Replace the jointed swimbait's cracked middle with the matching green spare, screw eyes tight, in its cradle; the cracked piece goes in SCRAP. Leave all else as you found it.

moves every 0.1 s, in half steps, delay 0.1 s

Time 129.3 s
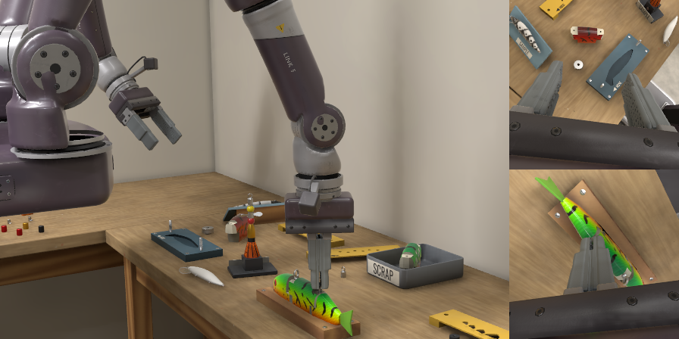C511 R518599533500600500401500514002e484482526 L451566669561571463448500414071e408464659

R498500499500606500500
R499500497500606500500
R499500497500604500500
R499500497500576500500
R499500497500532500500
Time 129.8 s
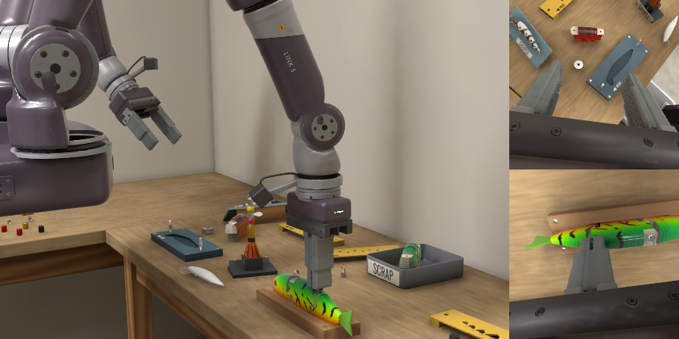C511 R518599533500600500465500594002e484481526 L450566669561571463448500414071e408464659

hold
hold
R499500497500500500526
hold
hold
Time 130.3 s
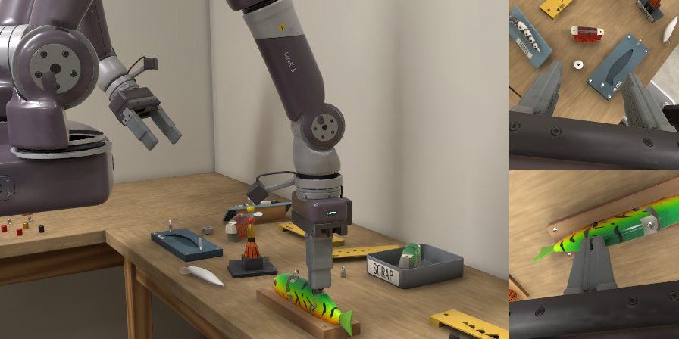C511 R518599533500600500472500596014e484481526 L450566669561571463448500414071e408464659

hold
R499496497
R499490497
R498482499
R498474499
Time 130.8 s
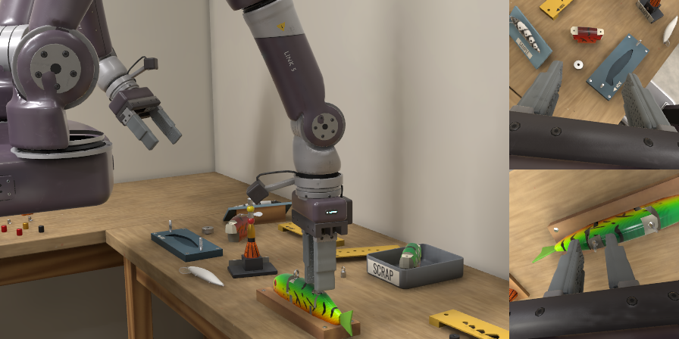C511 R518598533500600500472500596028e484481526 L451566669561571463448500414071e408464659

R498470499500498500504
R496470505500492500500
R491474516500478500520
R480484533502454501500
R474490548502436501517
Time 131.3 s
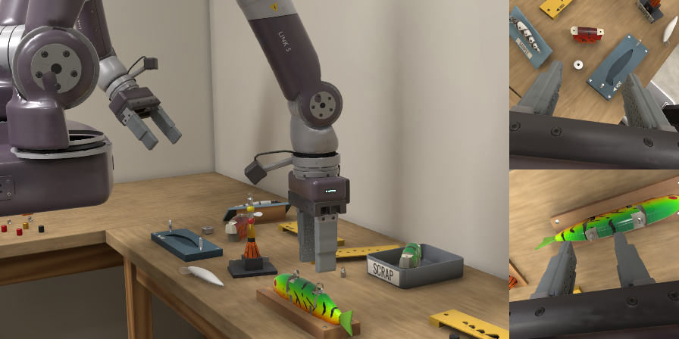C511 R517591535500600500464501593050e480475527 L451566669561571464448500414071e408464659

R473494552500430500500e478498528 Le500500500
R475498546500436500503
R482498529502458501500
R490498513502480501500
R497498503500492500500
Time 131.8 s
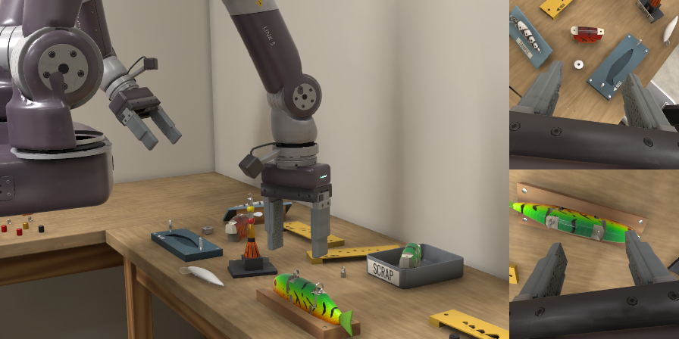C511 R511590547500600500420500560070e475474533 L450566669561571463448500414071e408464659

hold
hold
hold
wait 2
R500500496
hold
